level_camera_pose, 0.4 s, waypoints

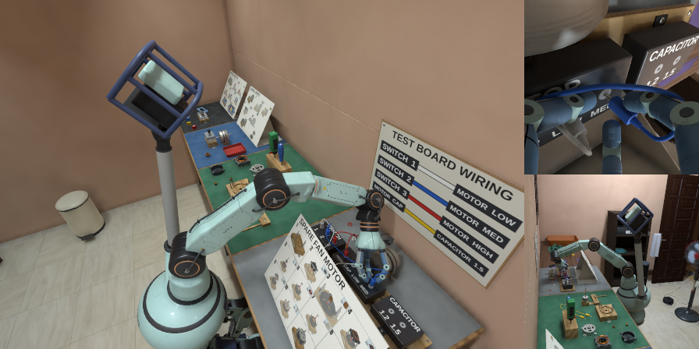R 286 819 502, -8 72 -69, -7 -69 -72, 27, tips 0 -24 145, 18 11 146, -16 10 146. Base. Camera 899, -5 59 80, 100 9 0
R571705376492572431493431428027t500500500i500500500m500500500 B500500500

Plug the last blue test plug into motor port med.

R571704373492576435490435425000t500513496i482489491m517490491
